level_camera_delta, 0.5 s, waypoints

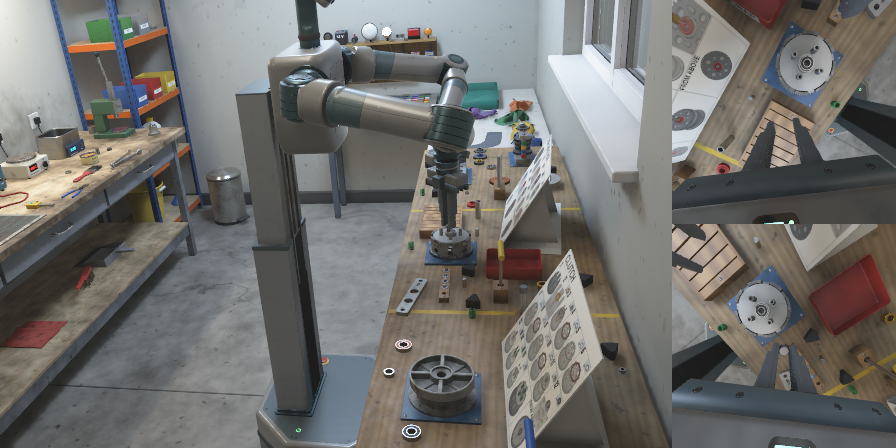R 264 806 1789, 0 100 0, 56 0 -83, 18. L 291 811 1994, 0 100 -1, -90 0 -44, 33. Base. Camera 953, -4 40 92, 100 10 0

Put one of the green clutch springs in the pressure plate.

R519466582500500500490 L509518641500513500500 B500500500
